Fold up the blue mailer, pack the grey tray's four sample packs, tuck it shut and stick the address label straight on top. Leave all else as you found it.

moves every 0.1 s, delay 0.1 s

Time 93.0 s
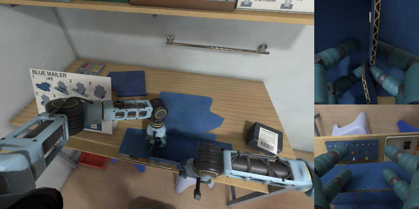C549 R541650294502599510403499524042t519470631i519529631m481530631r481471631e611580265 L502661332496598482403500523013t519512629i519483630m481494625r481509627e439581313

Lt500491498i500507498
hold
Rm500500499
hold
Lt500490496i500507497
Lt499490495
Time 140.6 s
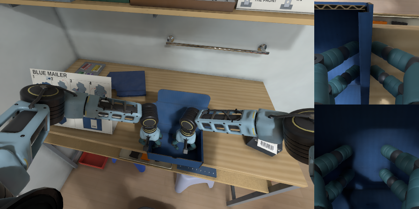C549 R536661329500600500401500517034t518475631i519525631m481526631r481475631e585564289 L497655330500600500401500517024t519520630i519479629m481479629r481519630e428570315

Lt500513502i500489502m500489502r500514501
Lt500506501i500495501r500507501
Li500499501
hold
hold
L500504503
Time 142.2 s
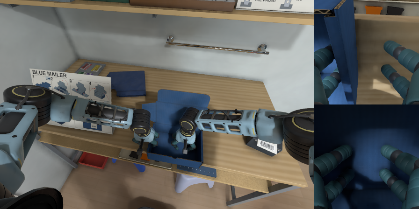C549 R535661329500600500401500517035t519474631i519526631m481526631r481475631e585564289 L491653331504596527401499517046t519529631i519467632m481467632r481529631e419569311

L499488493536500493500
L499488493536500493500i500507499m500507499e497518492
L498488493536500492500i500507499m500507499e502520493
L497490492532499491500i500507499m500507499
L496493492526496490500i500508499m500508499
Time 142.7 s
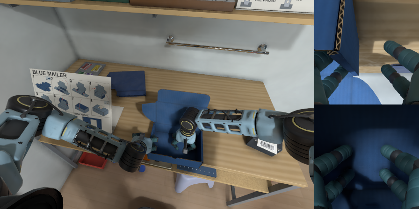C549 R535661329499600500402500517035t519474631i519525631m481526631r481475631e585564289 L491647330513568572401500517046t519529631i519467631m481469631r481529631e418576308

Ri500504501 L495496493517492486500m500507499
L495499495509489483500i500509499m500503500
L495503497504491486500i500510498m500498500
L496506499m500496500
L498508500i500511498
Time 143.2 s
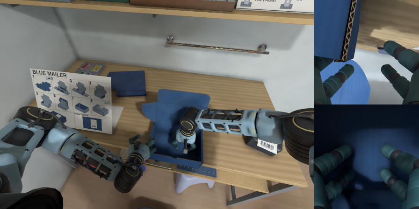C549 R535661329500600500402500517035t519474631i519525631m481526631r481475631e585564289 L490647328515553583402518506046t519529631i519467631m481473631r481529631e418583305

Rt499499501r500499501 L498509500i500512498
L498510500i500513498
L498509500m500499501
Rm500501500 L498509500i500513498
Rt500499500 Li500514498
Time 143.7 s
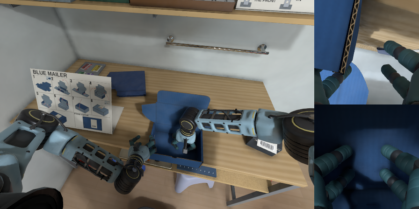C549 R536661330500600500402500518035t518475631i519526631m481526631r481475631e585564290 L490649328516552584402520506045t519529631i519468631m481471631r481529631e418584305

Rm500501500
R501508499m500499500 Li500514498
Rm500499500 Li500514498
L497506501i500515497
Ri500504500r500498500 L498500500
L500493500e501494504
Rt500498500 L502486501496501505500i500516497e500489506
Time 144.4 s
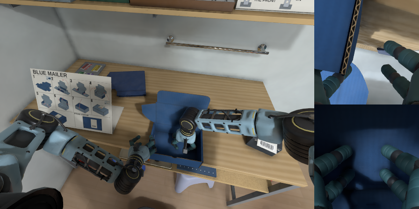C549 R535661330500600500402500518035t519475631i519526631m481526631r481475631e585564289 L490648328515553584402519506044t519529631i519469631m481471631r481529631e418584305

Ri500503501 L504480502493503507500e498482509
L505478505484508513500
Rt500499501 L506479508474511518500
R502508499500500500500t500501500i500498500m500496500r500503500 L505484509467511518500i500511497
Rt500505499i500492498m500491498r500509498 L504490508463508514500i500508498
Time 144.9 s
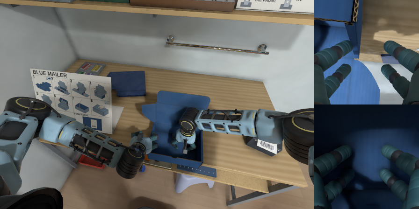C549 R536661329500600500402500518035t519474631i519526631m481525631r481474631e585564289 L493640330511576564401503514034t519529631i519479630m481470631r481529631e417572309

Rt500506499i500491498r500510498 L503494507462505509500i500502499
Rm500491498r500509498 L501496507461502506500i500495501
Rm500495499r500504499 L499498507460501503500i500490502
Rt500503500i500500501m500500501r500499500 L497499506461501500500i500490502
Rt500501501i500503501m500502501r500496501 L498499504473501498500
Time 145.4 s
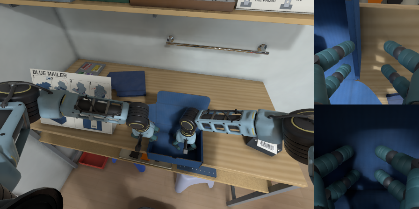C549 R536661329501600500402501517025t519477630i519518629m481518629r481483629e585564289 L492640331505599511402503517039t519529631i519474631m481470631r481529631e417564312

Ri500504501m500503501r500495501 L499499502486501498500
Rt500500501i500505501m500504501r500496501
Rm500505501r500496501
Ri500505501 Li500499500
R500504498t500499501r500496501 L502501500t500495500i500505500m500506500r500495500e505497503
R500490498m500505501 L509503497501500504500
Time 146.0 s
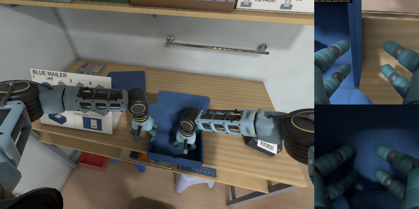C549 R536661329501600500402501517027t519476630i519520629m481520629r481479630e585564289 L492640332507600499402507517042t519529631i519471631m481470631r481529631e418564312

R500473497 L516507494501500507500t500495500m500506500r500495500
R503449491t500499501i500503501m500504501r500497501 L516512492501500507500t500495500i500505500m500506500r500495500
R509437483e528459492 L510517493t500495500i500505500m500505500r500495500
R526445479i500502501e538462483 L504523496t500497499i500504499m500505498r500496499
R545462479e545471474 L501527498t500491497i500513496m500514495r500486496
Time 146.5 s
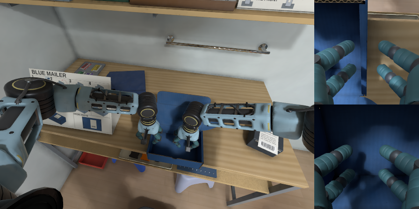C549 R537644325500600501402499517033t519475631i519524631m481525631r481475631e595551285 L496644329500600500402500517026t519521631i519479631m481479631r481521631e425566314

R563477480e552481464 L500520499t500497499i500504499m500506498r500496499
R574484478e553486456 Lt500494498i500509497m500510497r500491497
R576486472499501500500e551490449 Lt500504502i500495502m500493503r500506502
R572487465e547491442 Lm500491503
R567487458499502499500e544501434
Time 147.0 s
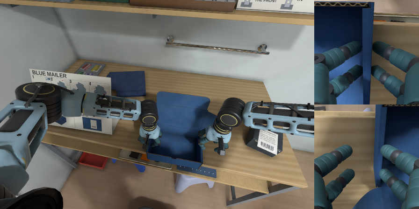C549 R566634315499600501402499518034t519475631i519525631m481526631r481475631e618544265 L496651329500600500402500517015t519517630i519485629m481486630r481515629e426568314

R564488452498503499500e539509426 L499500499m500496501r500503501
R561489446498504499500e533517416 Lm500499500
R557491444499504499500 Lm500501500
R539494459499503499500
R519497478
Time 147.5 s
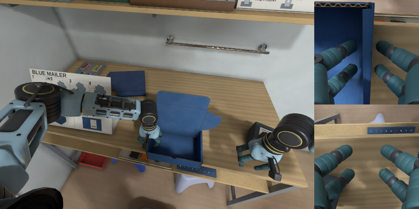C549 R593629295499600501403499523034t519475631i519525631m481526631r481475631e632550230 L496651329500600500402500517022t519519631i519481631m481480631r481519631e426568314

hold
R499500500
hold
hold
hold
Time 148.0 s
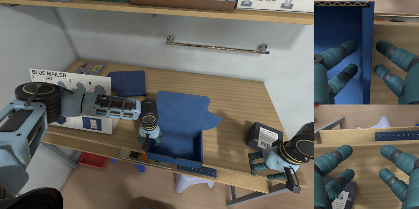C549 R596629292500600500403500523034t519475631i519525631m481526631r481475631e632550228 L496651329500600500402500517022t519519631i519481631m481480631r481519631e427568314

R499499497 L499499498
R499499497 L499499498
hold
hold
Lt500498500i500502500m500503500r500498500
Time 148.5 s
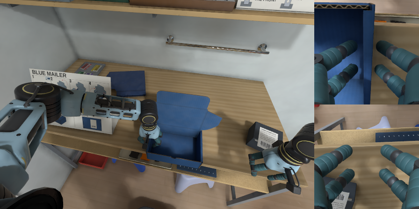C549 R596629291500600500403500523034t519475631i519525631m481526631r481475631e632550228 L496651329500600500402500517022t519519631i519481631m481480631r481519631e426568314

Lt500495500i500504500m500506500r500495500
R499499499 Li500504500
Lt500495500i500504500m500506500r500495500
Lt500495500i500504500m500506500r500495500
Lt500495500i500504500m500506500r500495500
L499499499t500495500i500504500m500506500r500495500
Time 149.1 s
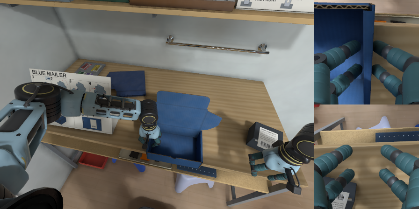C549 R596629291500600500403500523034t519475631i519525631m481526631r481475631e632550228 L496651329500600500402500517010t519512631i519486631m481488631r481513631e426568314

Lt500501500i500504500m500501499r500501500
Lt500498500i500501500m500503499r500499500
L499500499t500493497i500507497m500511495r500491496
Lt500488494i500514493m500518492r500483492
Lt500486493i500518491m500522489r500479490
Lr500481491
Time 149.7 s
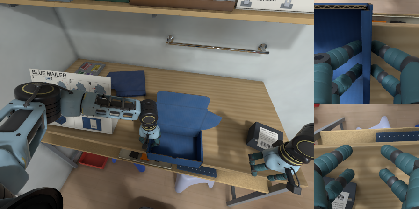C549 R596629291500600500403500523034t519475631i519525631m481526631r481475631e632550228 L496651329500600500402500518004t519510631i519489630m481490631r481510631e426568314

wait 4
L499500500
hold
L499500500
hold
hold
L496500505500503500500
L492500513500507500500
L486499526500514500500
L481499537500519500500
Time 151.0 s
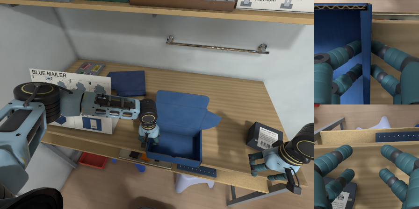C549 R596629291500600500403500523034t519475631i519525631m481526631r481475631e632550228 L495651332500600500403500523004t519510630i519489630m481490631r481510631e425568314

L480499543500523500500
L480500545500524500500
L482500544501525500500
L484499543501525500500
L486499542501525500500
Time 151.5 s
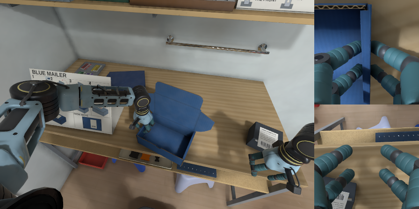C549 R596629291500600500403500523034t519475631i519525631m481526631r481475631e632550228 L486651353500600499419501559004t519510630i519489630m481490631r481510631e426567315

L487499541501525500500
L488500541501525500500e520501505
L490500539501525500500e525501506
L493499533501521500500
L495499524501516500500
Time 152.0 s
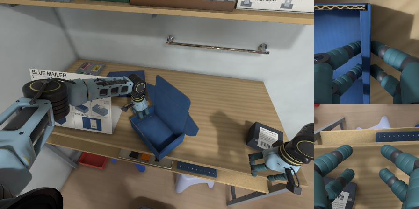C549 R596629291500600500403500523034t519475631i519525631m481526631r481475631e632550228 L481651370501600499444501583004t519510630i519489630m481490631r481510631e435567317

L497499513501510500500
hold
hold
hold
Lt500491497i500514494m500516493r500485494
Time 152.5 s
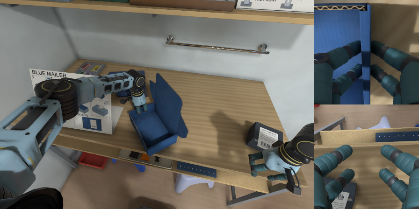C549 R596629291500600500403500523034t519475631i519525631m481526631r481475631e632550228 L480651375501600500454501589004t519510630i519489630m481490631r481510631e437568317

Lt500497499i500505498m500505498r500495498
L499499500t500501500i500499500m500499500r500501500
Lt500503500i500497500m500497500r500503500
L499499499t500505500i500495500m500495500r500505500
Lt500517500i500482500m500482499r500517500
Lt500525500i500474500m500473499r500525500
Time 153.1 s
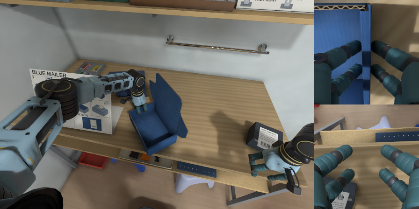C549 R596629291500600500403500523034t519475631i519525631m481526631r481475631e632550228 L480651375501600500454500589019t519517631i519482631m481483632r481517631e437568317

Li500479500m500478499
Li500488500
hold
Lm500499500
hold
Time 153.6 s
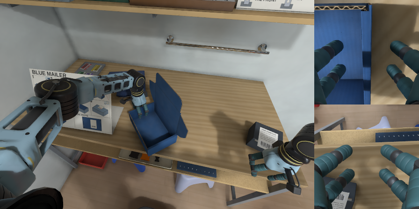C549 R596629291500600500403500523034t519475631i519525631m481526631r481475631e632550228 L480651375501600500454500589059t519538631i519462631m481462631r481538631e437568317

hold
L499499499
L499498499
hold
L500498499
L499498499
L499496499
L499485498
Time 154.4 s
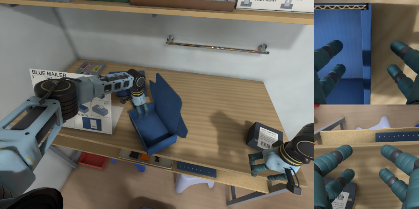C549 R596629291500600500403500523034t519475631i519525631m481526631r481475631e632550228 L480650375501600500454500589059t519538631i519462631m481462631r481538631e437568317

L498472497500499500500
L497460495500497500500
L495452493500495499500
L492443487501492497500e471473497
L489436480501488495500e463470492
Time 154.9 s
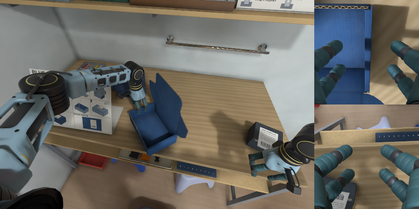C549 R596629291500600500403500523034t519475631i519525631m481526631r481475631e632550228 L479636374501600501450500587060t519538631i519462631m481462631r481538631e428559316

L487433473501486494500
L487434467502484494500
L489439462503484496500
L493443458503485497500
L498447453503485499500
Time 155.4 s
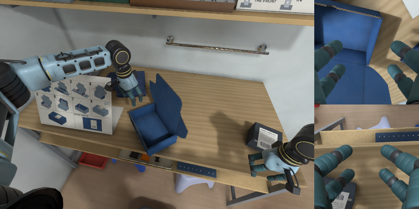C549 R596629291500600500403500523034t519475631i519525631m481526631r481475631e632550228 L475608361508599507432500573060t519538631i519462631m481462631r481538631e409549308

L502450447503485500500
L505454441504485501500e485483486
L507460440504486502500e491482490
L505473457503490502500
L502487478
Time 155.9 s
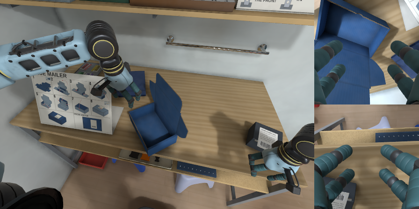C549 R596629291500600500403500523034t519475631i519525631m481526631r481475631e632550228 L477587338505598517417495556060t519538631i519462631m481462631r481538631e403541302

hold
hold
L499500499
hold
B500504497
